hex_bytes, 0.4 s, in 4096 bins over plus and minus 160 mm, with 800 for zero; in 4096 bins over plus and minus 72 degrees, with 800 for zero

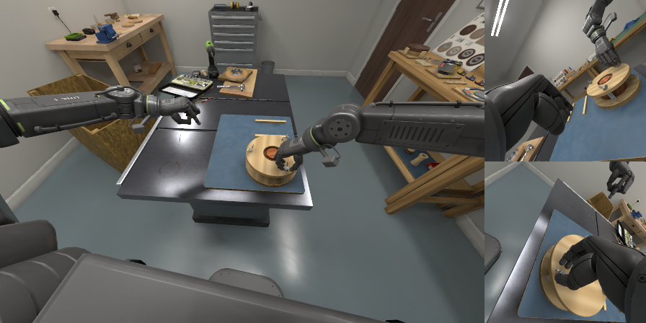R 139 400 299, 10 99 -4, -92 11 38, 16, tips 13 26 104, 18 54 105, 3 55 105, -11 55 102, -23 57 92. L -146 330 433, 55 82 15, -80 57 -20, 0, tips 17 -37 67, 15 -40 105, 5 -37 62, -8 -34 56, -19 -33 50. Base. Camera 515, 0 78 63, 100 0 0

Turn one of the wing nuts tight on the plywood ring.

7FD8188437FF81A8B1E6680182B8088007CA8018007B98008007AE8017FF79C8017F9800805800800800FFF800800800800800800800800800800800800800800800800800800
